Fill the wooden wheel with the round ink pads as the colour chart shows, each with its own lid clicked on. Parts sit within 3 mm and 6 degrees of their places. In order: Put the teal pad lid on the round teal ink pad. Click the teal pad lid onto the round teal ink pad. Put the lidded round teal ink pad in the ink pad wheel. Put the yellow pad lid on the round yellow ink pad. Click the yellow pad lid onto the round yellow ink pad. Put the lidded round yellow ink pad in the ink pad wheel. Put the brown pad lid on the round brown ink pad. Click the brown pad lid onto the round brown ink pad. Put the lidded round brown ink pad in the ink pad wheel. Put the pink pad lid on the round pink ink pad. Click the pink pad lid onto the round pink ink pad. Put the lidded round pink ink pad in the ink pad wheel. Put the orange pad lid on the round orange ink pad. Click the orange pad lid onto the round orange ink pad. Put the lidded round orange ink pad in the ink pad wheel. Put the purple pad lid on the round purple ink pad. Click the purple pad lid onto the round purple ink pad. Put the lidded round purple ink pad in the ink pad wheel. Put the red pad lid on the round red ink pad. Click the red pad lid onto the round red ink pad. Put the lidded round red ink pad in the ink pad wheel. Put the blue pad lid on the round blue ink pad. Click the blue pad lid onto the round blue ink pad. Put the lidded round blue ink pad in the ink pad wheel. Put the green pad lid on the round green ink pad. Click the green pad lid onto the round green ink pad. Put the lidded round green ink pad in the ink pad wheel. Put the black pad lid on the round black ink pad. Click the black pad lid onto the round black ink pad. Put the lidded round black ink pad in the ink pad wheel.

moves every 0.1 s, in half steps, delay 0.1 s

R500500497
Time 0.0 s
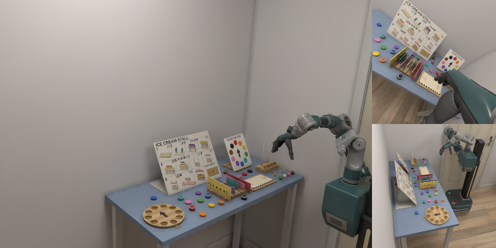C516 R632653665500600500441500581096t515488623i521606624m504606625r487607622l472604602e714619693

R499502494
R496506486492500501500
R489514470476500504500e499504504
R479524451461500506500e499504504
R474526431447502508500e498504506
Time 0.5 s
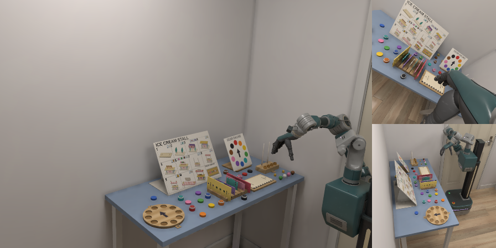C516 R631655662499600493441505580096t515488623i521606624m504606625r487607622l472604602e714619694

R470522415431506508500e494508510
R467510402417514509500e494510513
R461492397407522508500e496514515
R458470400400530505500e496514515
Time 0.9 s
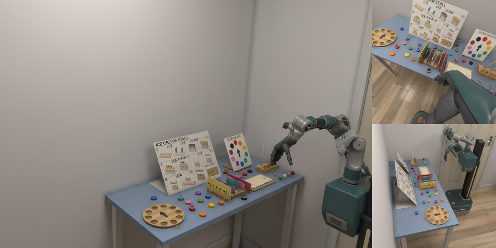C516 R624659641491582444444543571096t515488623i521606624m504606625r487607622l472604602e713621696

R452450413395536501500e494514516
R447432435393540497500e496514517
R442424460397544495500e496514517
R440424484406544492500e496514515
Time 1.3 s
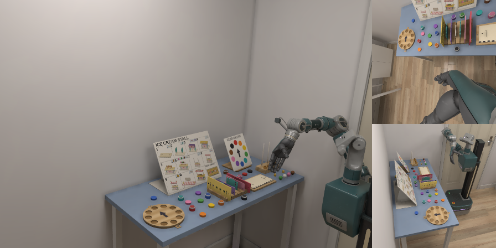C516 R613646624471526408459583536096t515488623i521606624m504606625r487607622l472604602e712623698

R445434504417540490500e497512513
R452446517430536491500e498512512
R462460520447528492500e498510509
R476474516464518493500e498506506
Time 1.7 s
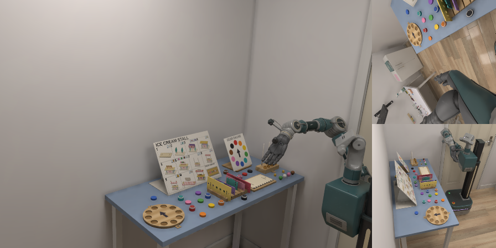C516 R602631625447479418469595496096t515488623i521606624m504606625r487607622l472604602e711625700

R486488507481510497500
hold
R500502497500500500500
hold
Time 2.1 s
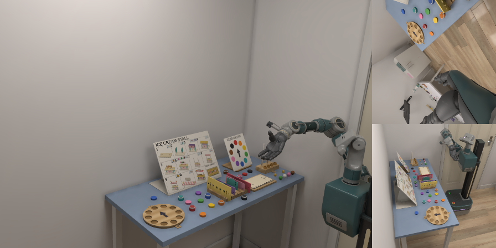C516 R599629628441471425470595486096t515488623i521606624m504606625r487607622l472604602e711626700

hold
R500498497500500500500
R496492499493504499500
R487482503481508497500
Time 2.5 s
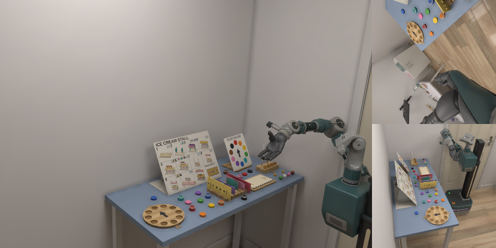C516 R599629628441471425471595486096t515488623i521606624m504606625r487607622l472604602e711626700

R478472510465512495500
R468464523450518492500
R460458539435524490500
R452456554423530486500
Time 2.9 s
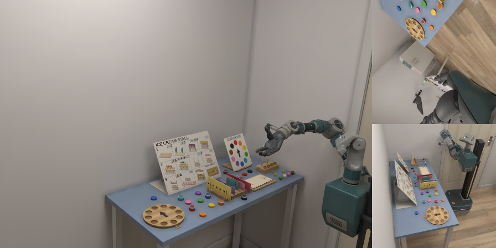C516 R593622632432455442472589463096t515488623i521606624m504606625r487607622l472604602e708630703

R447460573410534480500
R444472592398536475500
R442494613391540472500
R445522629383542468500
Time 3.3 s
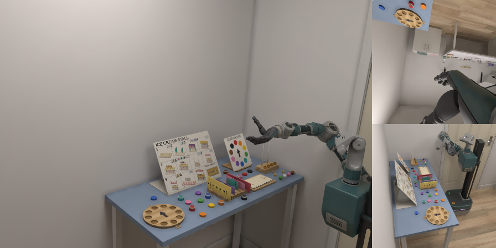C516 R582614650416446495469554422096t515488623i521606624m504606625r487607622l472604602e703637708

R452552632379544464500
R462584630379544461500e471566528
R475610620381546458500e473568527
R489632603384546455500
